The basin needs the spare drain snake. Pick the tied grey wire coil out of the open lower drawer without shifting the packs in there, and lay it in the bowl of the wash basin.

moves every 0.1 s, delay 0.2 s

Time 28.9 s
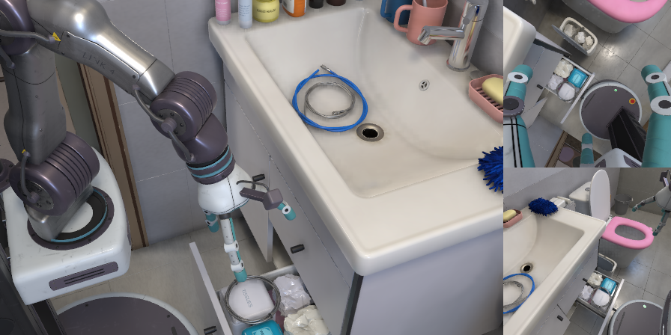C545 R496657374531594487412524460119t500431623i559534623m441534623e430581402

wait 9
R501502500t500501500i499500500m501500500
R502509504499497500500t500512500i490494500m510494500
R503519510499493500500
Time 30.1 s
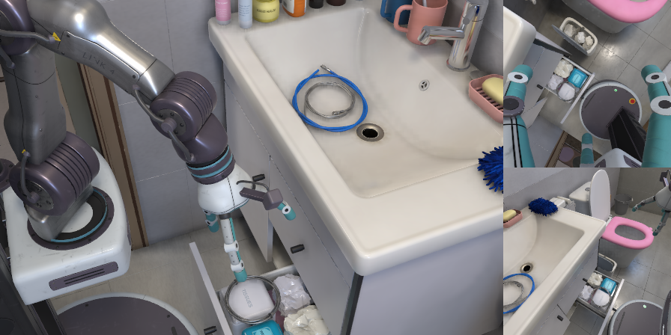C545 R496657374532594487412524460119t500431623i559534623m441534623e430581402

R505530516498489499500t500510499i491495499m509495499
R507539520497487499500t500507499i491495499m509495499
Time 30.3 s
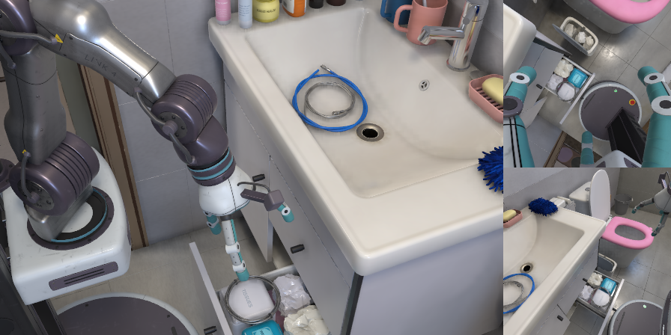C545 R497659375532594487413524457110t500438624i553531624m447531624e430581402

R508546523497485498500t500506500i490494500m510494500
R508551525497484498500t500505500i489494499m511494499
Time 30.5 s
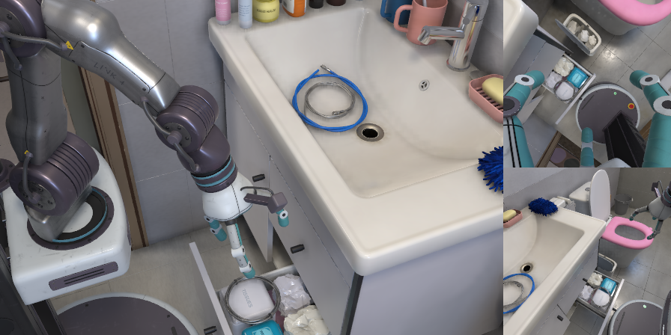C545 R498666379534593488417523449098t500444623i548528623m452528623e433581402

R507553527497483498500t500505500i489494495m511494495
R506553527497483498500t500507500i489494492m511494492
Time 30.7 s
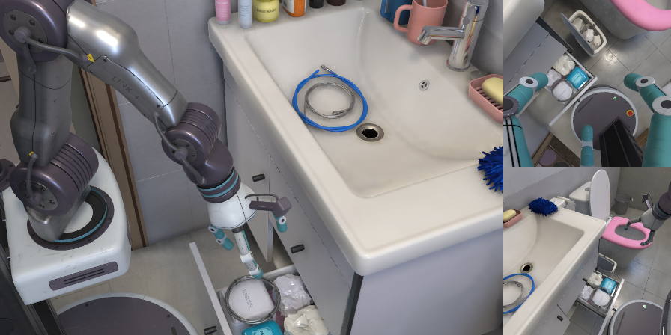C545 R499676383536593490423523440086t500448623i542524623m458524623e438582401

R506553526497484498500t500508499i489494489m511494489
R505554525497484498500t500509496i490494492m510494492
